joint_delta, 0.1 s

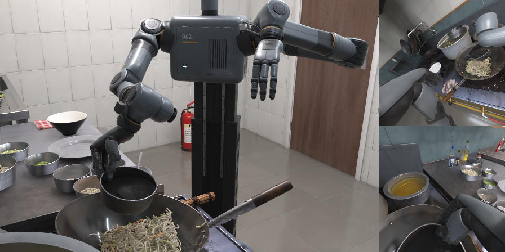R joints 54 14 -43 63 13 -100 151, 724 -127 206, 50 13 -85, -16 -96 -24, 0, tips 15 34 123, 23 46 123, 6 51 126, -13 49 121. L joints 23 80 -7 143 65 -88 59, 481 237 398, 0 0 -100, -100 0 0, 96, tips 17 13 122, 29 -106 123, 6 -107 125, -18 -107 121. Torso joints 792. Camera 1516 314 636, -91 -25 -32, -26 97 -1

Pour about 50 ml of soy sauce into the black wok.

R525488490477499474488500t507533484i498482490m500486493r500495498 L497500504502501500500500
